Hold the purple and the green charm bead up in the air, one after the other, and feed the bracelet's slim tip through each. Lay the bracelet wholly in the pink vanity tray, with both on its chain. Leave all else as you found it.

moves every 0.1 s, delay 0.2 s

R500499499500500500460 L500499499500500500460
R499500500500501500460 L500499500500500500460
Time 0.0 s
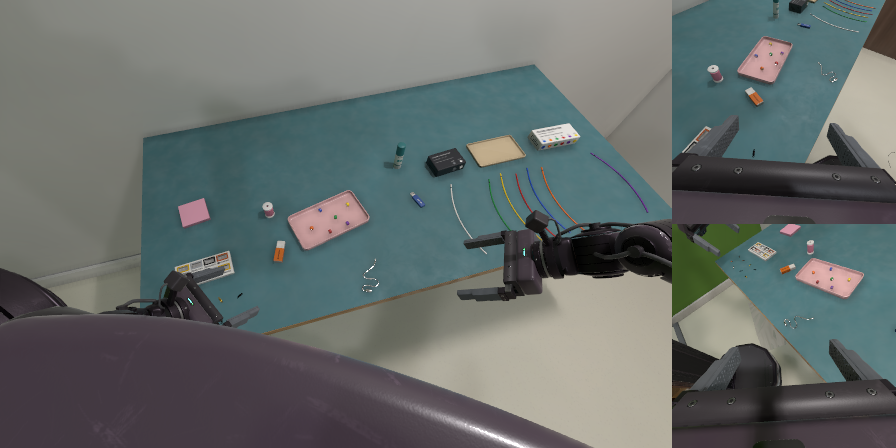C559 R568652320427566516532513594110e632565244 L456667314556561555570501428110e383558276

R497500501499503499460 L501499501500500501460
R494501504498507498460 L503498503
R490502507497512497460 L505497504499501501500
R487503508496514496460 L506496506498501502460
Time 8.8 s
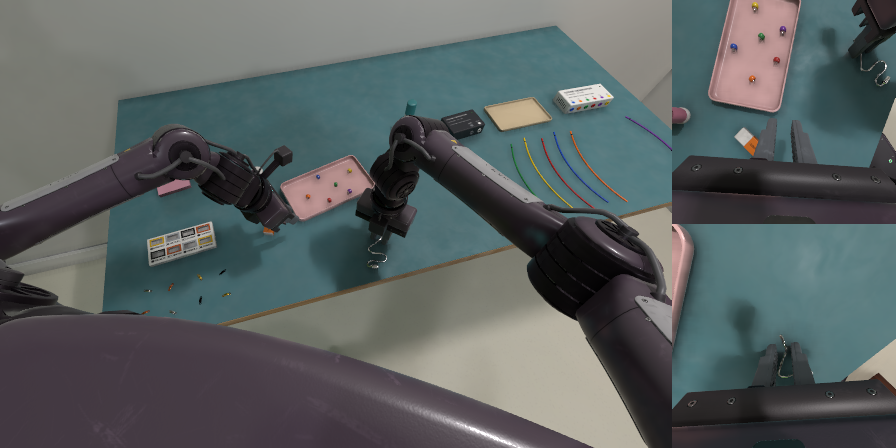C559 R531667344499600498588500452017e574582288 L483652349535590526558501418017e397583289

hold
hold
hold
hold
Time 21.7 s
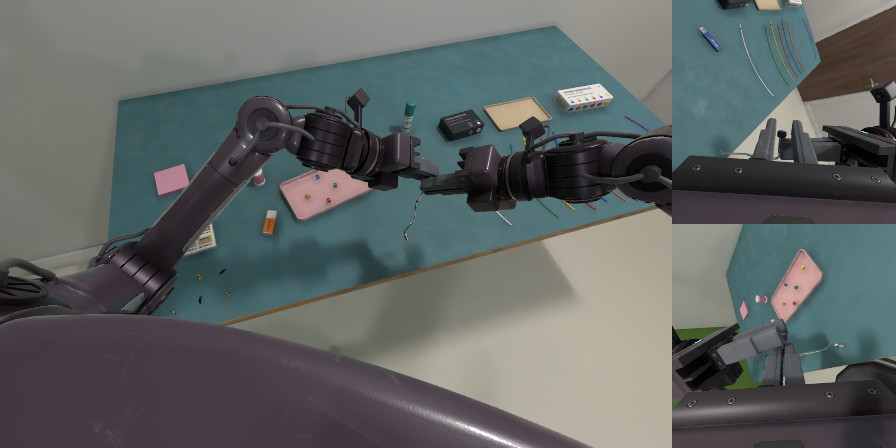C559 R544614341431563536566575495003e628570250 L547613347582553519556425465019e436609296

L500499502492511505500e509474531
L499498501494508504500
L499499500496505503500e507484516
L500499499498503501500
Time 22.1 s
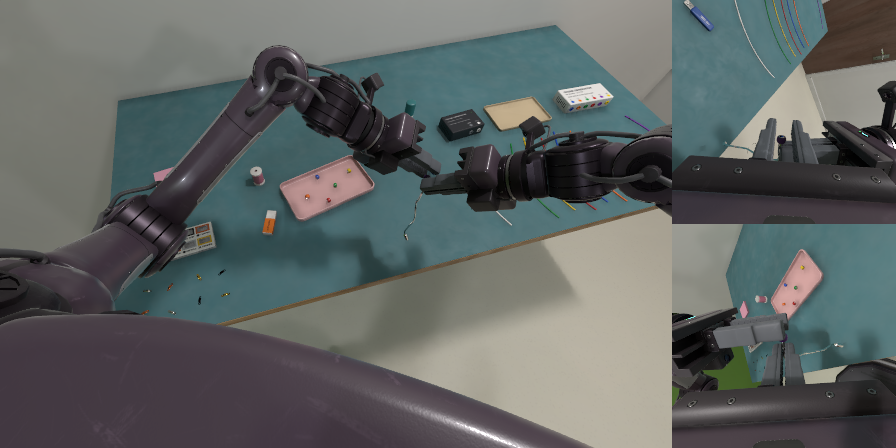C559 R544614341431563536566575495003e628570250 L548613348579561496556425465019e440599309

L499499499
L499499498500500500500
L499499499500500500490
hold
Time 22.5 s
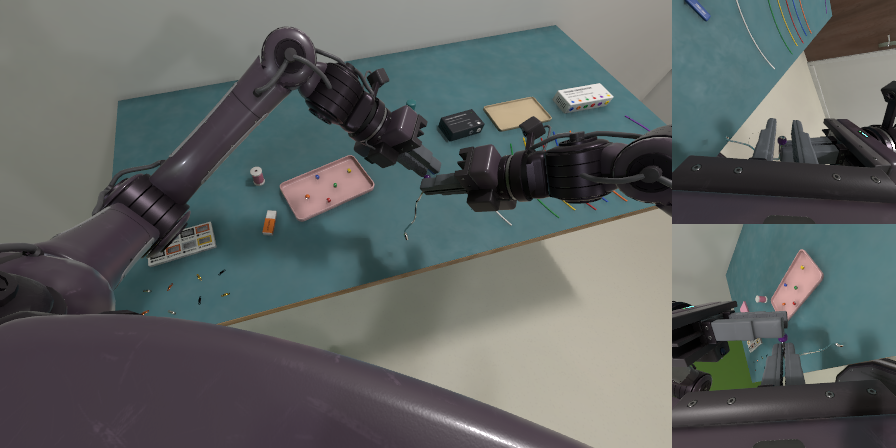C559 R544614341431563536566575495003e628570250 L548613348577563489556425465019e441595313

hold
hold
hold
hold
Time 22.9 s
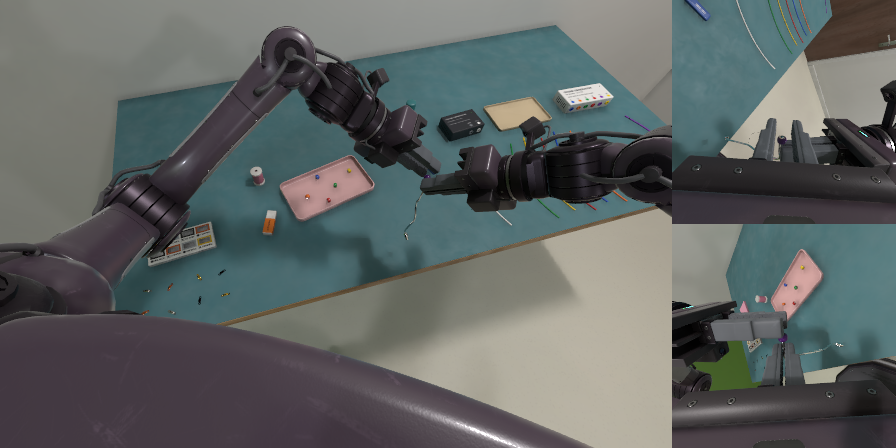C559 R544614341431563536566575495003e628570250 L548613348577563489556425465019e441595313

L499499498
L499500497e498497502
L498500496e495496502
L498500496e495496502
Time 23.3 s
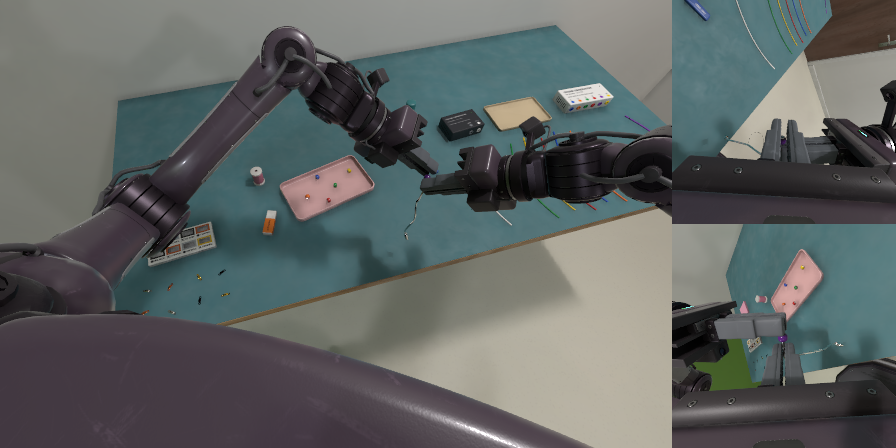C559 R544614341431563536566575495003e628570250 L548613348577563489556425465007e441595313

L498500496e496496502
hold
hold
L500499499500500500493
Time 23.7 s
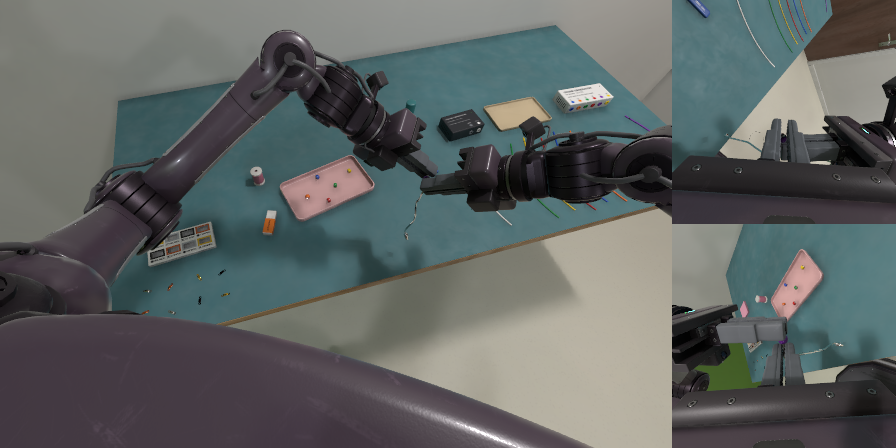C559 R544614341431563536566575495003e628570250 L547613347577563489556425465007e438594313

hold
hold
hold
L499499498
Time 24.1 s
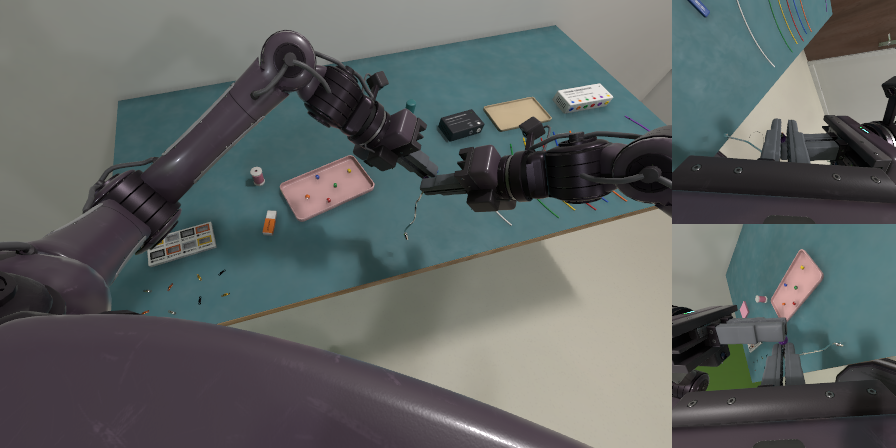C559 R544614341431563536566575495003e628570250 L547613347577563489556425465007e438594313

hold
hold
hold
hold
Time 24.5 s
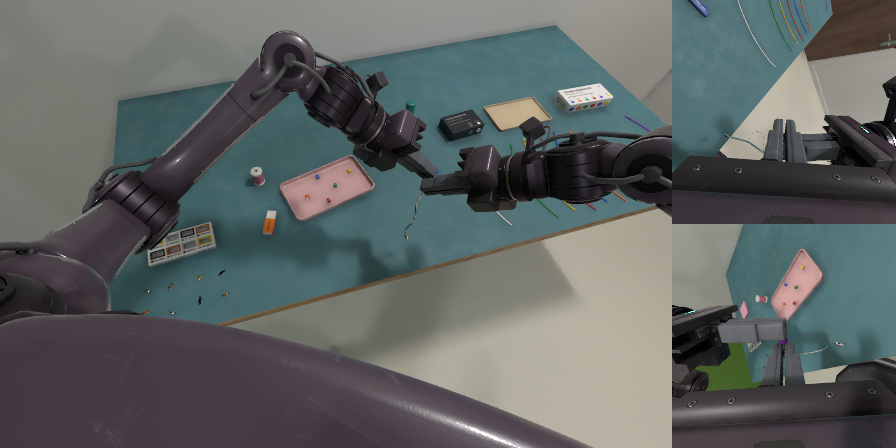C559 R544614340431563536566575495003e628570250 L547613347577563489556425465003e438594313

R499500499500500500513
hold
hold
hold
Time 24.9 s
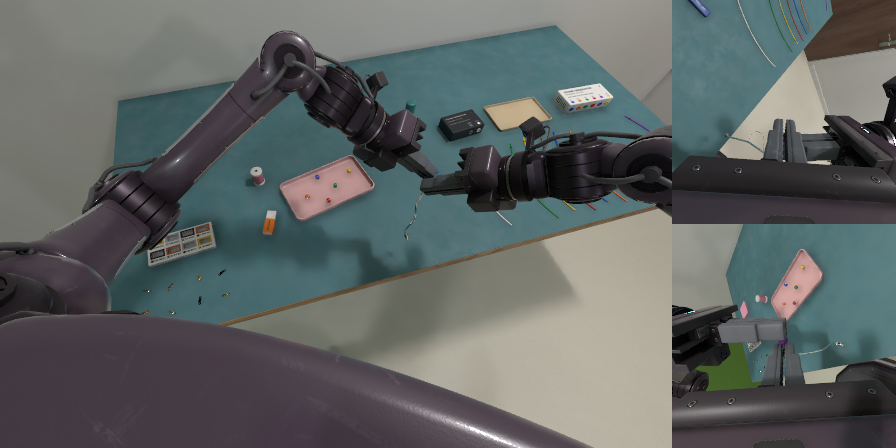C559 R544614340431563536566575496003e628570250 L547613347577563489556425465003e438594313

R500499499
hold
R500499500
R500499501
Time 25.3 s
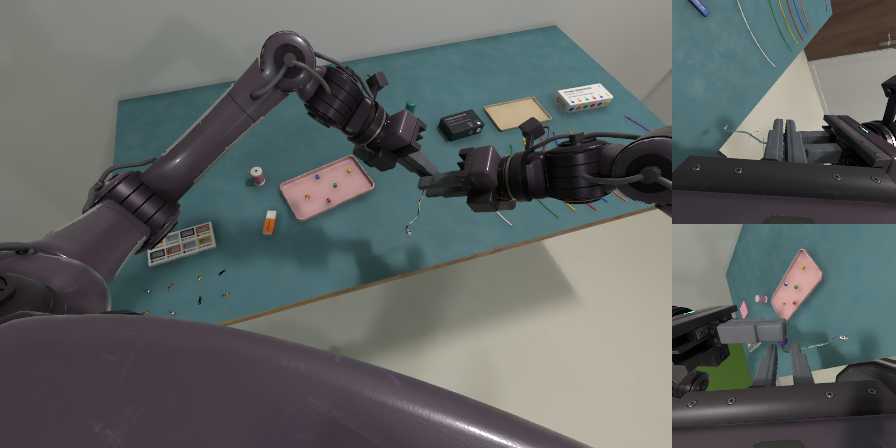C559 R544615340431563536566575495016e628570250 L547613347577563489556425465003e438594313

R500498502
R500498503
R500498503
hold
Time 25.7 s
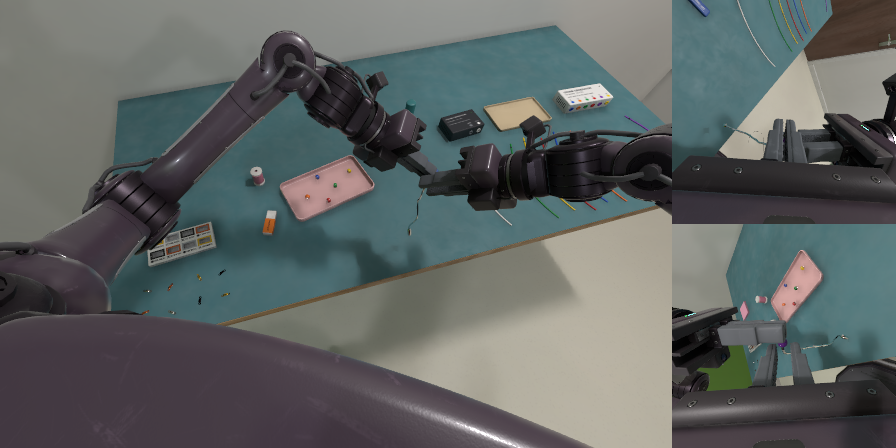C559 R544614341431563536566575495016e628570250 L547613347577563489556425465003e438594313

hold
R499499498501500500493
hold
R500500499
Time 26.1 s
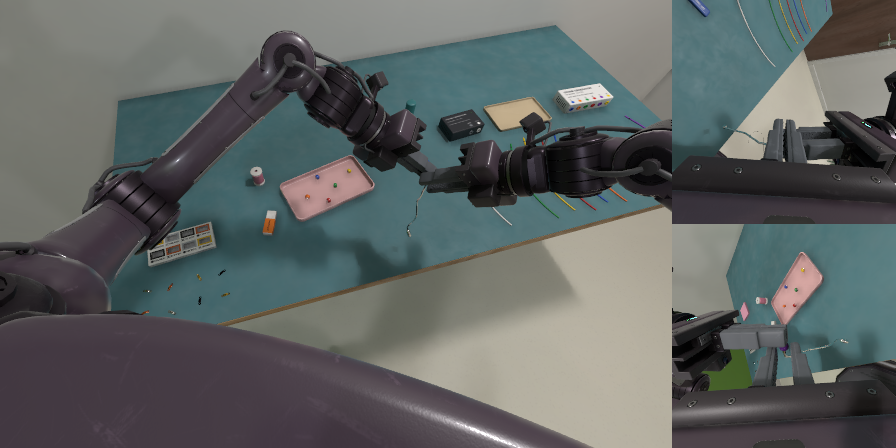C559 R544614342431563536566575495016e627569251 L547613347577563489556425465003e438594313

hold
hold
hold
hold
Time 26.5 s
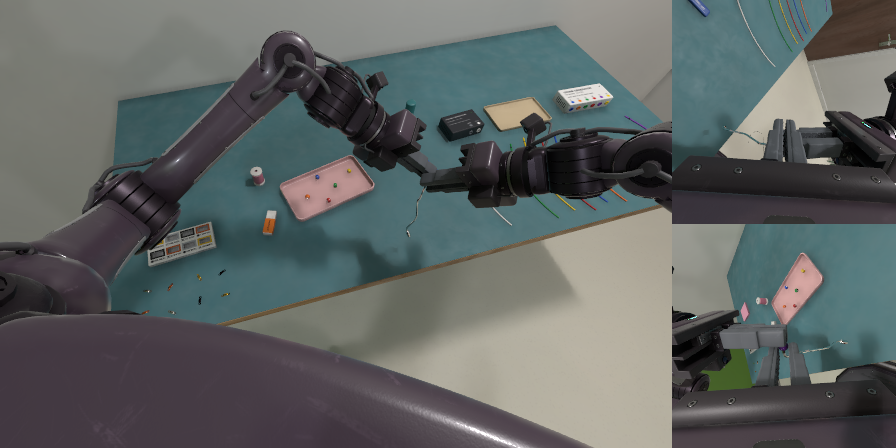C559 R544614342431563536566575496012e627570250 L547613347577563489556425465003e438594313

R498500495
R496501490
R495502486
R495502484
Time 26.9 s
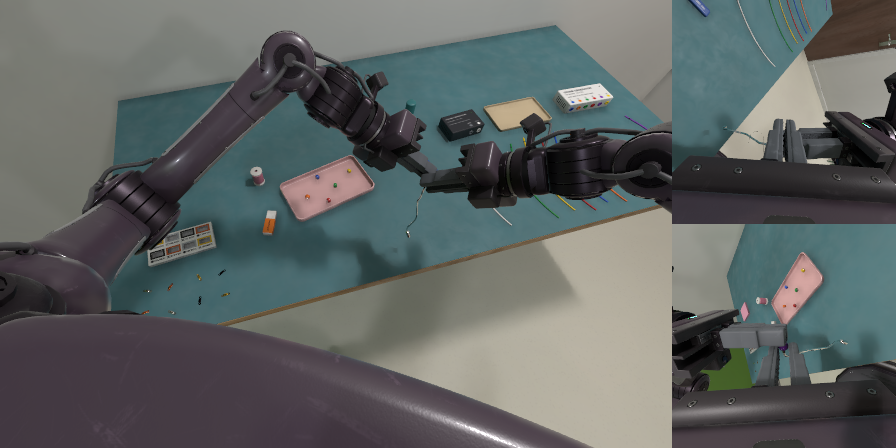C559 R544614342431563536566575496012e628570250 L547613347577563489556425465003e438594313

R495502485
R495502487500500500505
R497501492
hold
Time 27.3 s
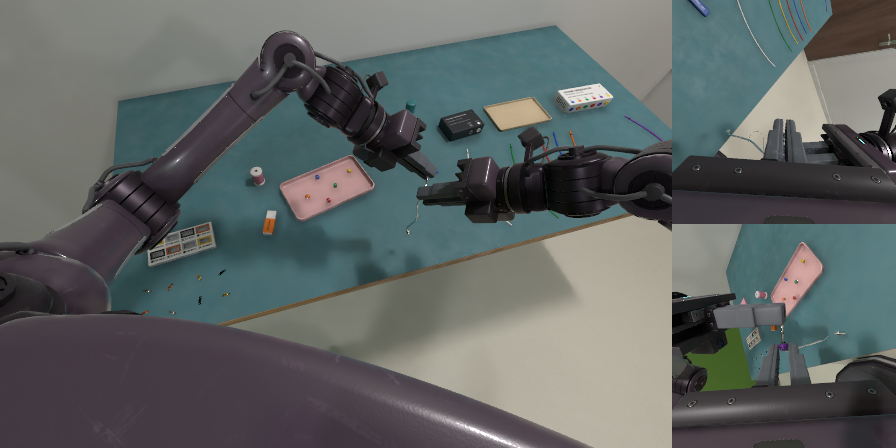C559 R542615336431563536566575496012e629570246 L547613347577563489556425465003e438594313

hold
hold
hold
hold
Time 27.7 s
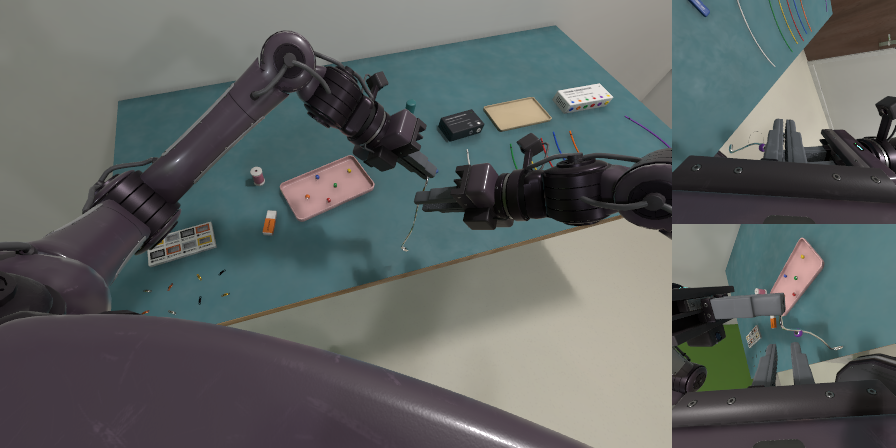C559 R542616334431563536566575496017e629570245 L547613347577563489556425465003e438594313

R501497497
R505494497
R507493503
R508493511
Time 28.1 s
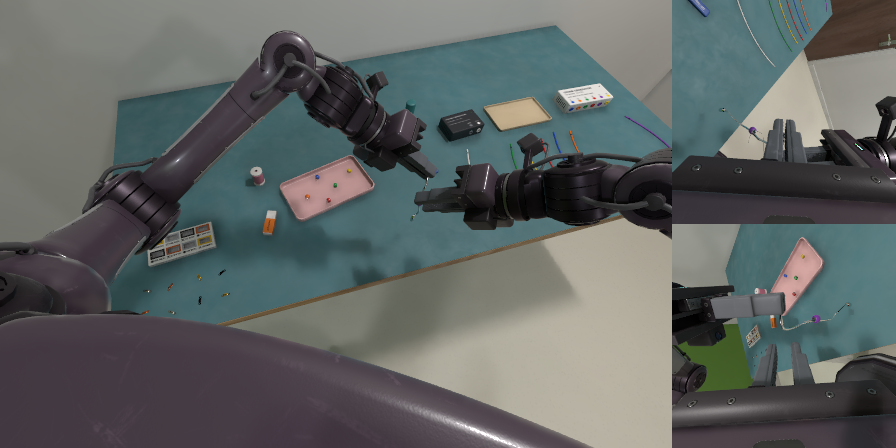C559 R542615333431563536566575496017e629570244 L547613347577563489556425465003e438594313

R506494514
R503496511
R500500507
R497502503
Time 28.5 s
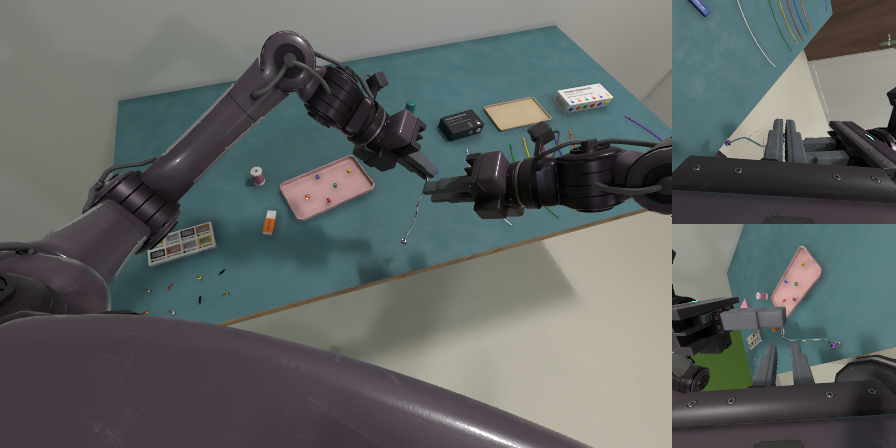C559 R545613337431563536566575496017e629569246 L547613347577563489556425465003e438594313

R496502500
hold
hold
hold
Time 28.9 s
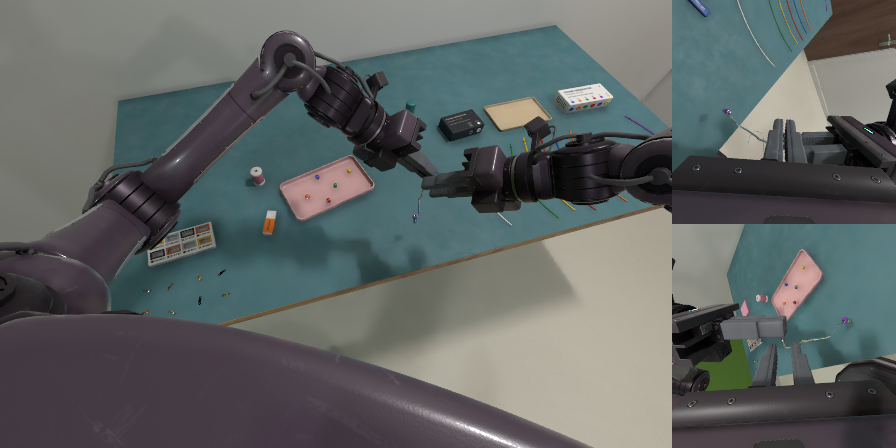C559 R545613340431563536566575496017e628569248 L547613347577563489556425465003e438594313

R499500500500500500496
R498501501
R497502501
R496502500
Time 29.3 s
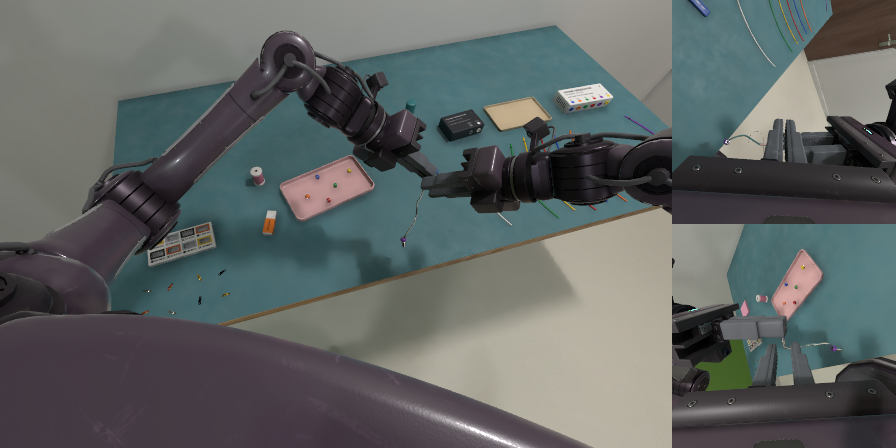C559 R544614340431563536566575496017e628570248 L547613347577563489556425465003e438594313

hold
hold
R499500499500500500488
hold
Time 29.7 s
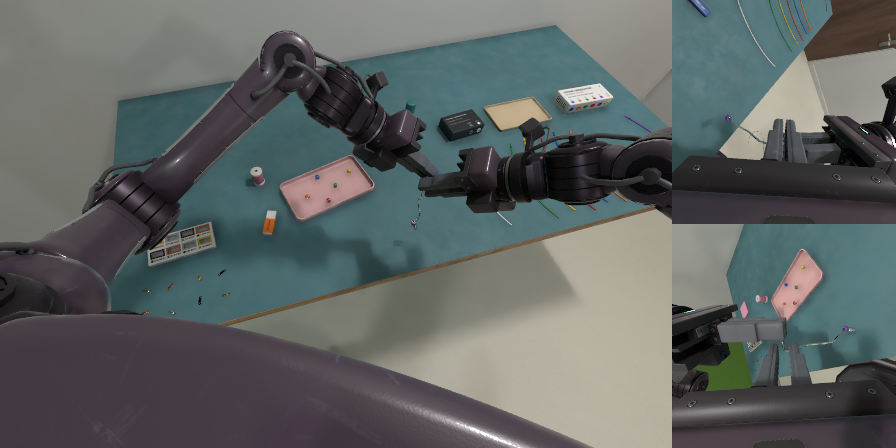C559 R543615340431563536566575496013e628570249 L547613347577563489556425465003e438594313

hold
hold
hold
hold
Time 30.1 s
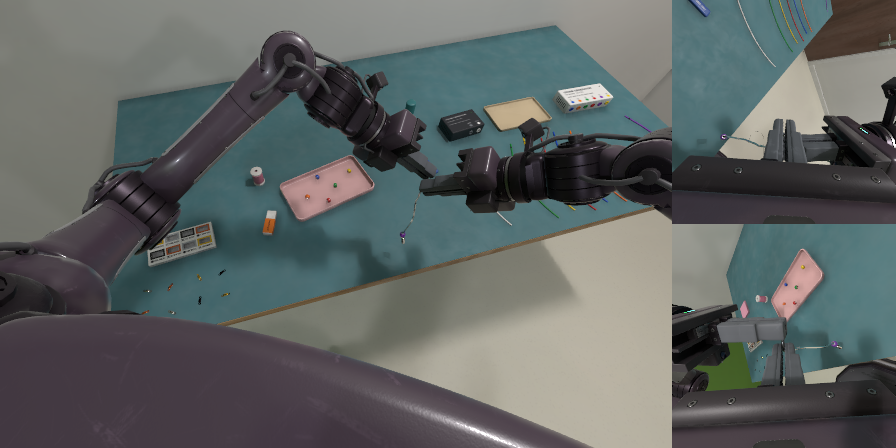C559 R543615340431563536566575496003e628570249 L547613347577563489556425465003e438594313

hold
hold
L499499499500500500510
hold
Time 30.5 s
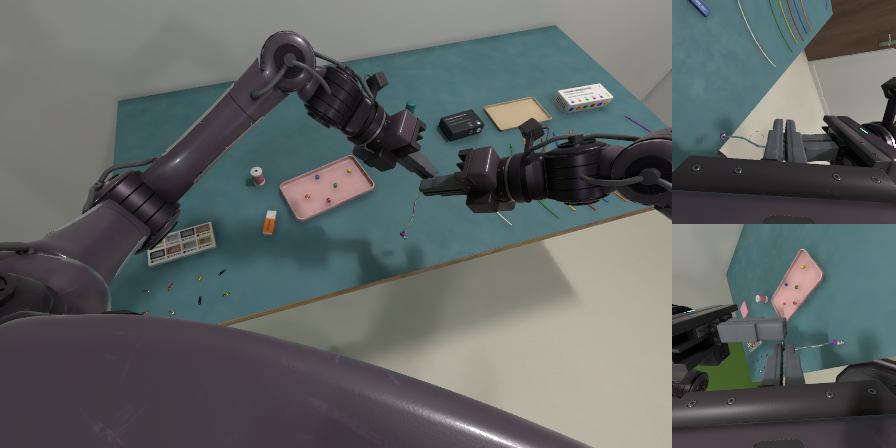C559 R543615340431563536566575496003e628570249 L547613347577563489556425465003e438594313

hold
hold
hold
hold
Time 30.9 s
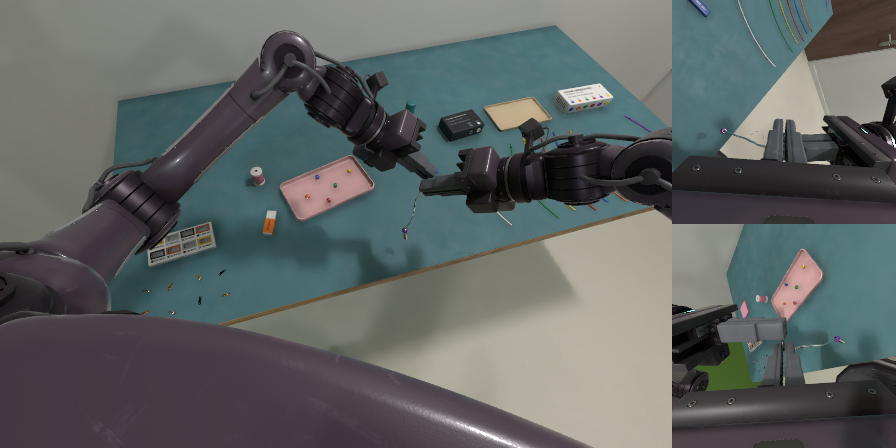C559 R543615340431563536566575496003e628570249 L547613347577563489556425465003e438594313

hold
hold
L500499499500500500504
L498497502
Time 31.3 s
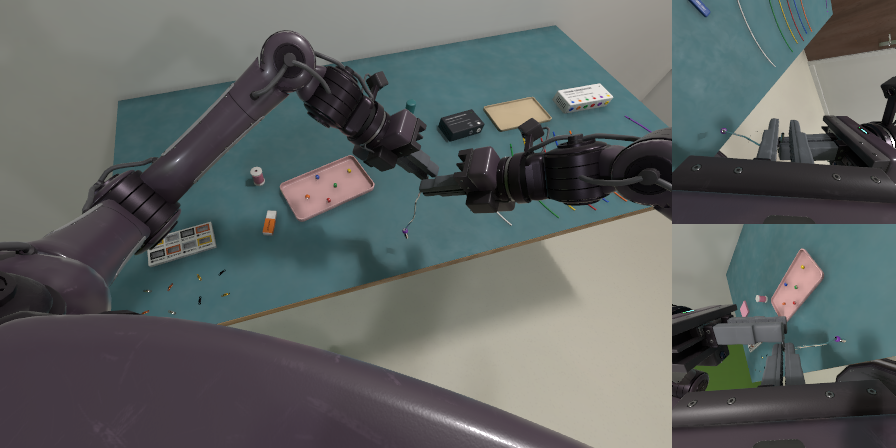C559 R543615340431563536566575496003e628570249 L547613347577563489556425465013e438594313

L495493506e495489508
L490493511502501501500e490481512
L485495517504503502500e490477512
L481504518507505504500e490476511
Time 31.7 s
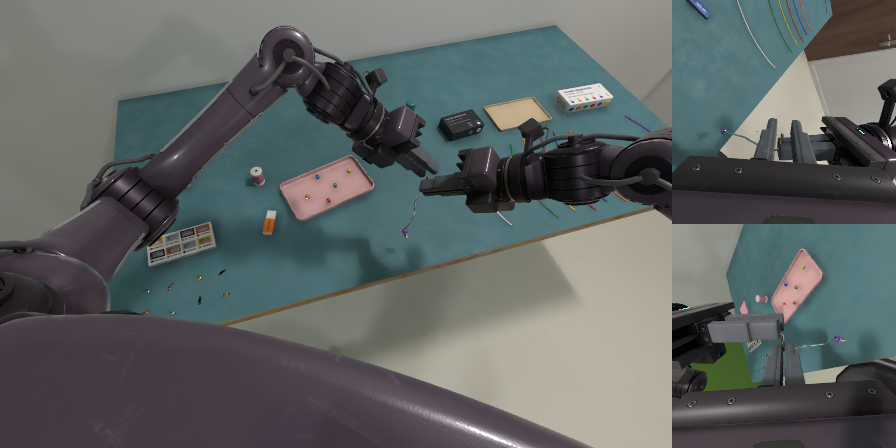C559 R543615340431563536566575496003e628570249 L547612348577563489556425465017e437592315

L480516517511508506500e488476510
L479524515513510507500e489477509
L479525516514510507500e493483506
L479525515514510507500
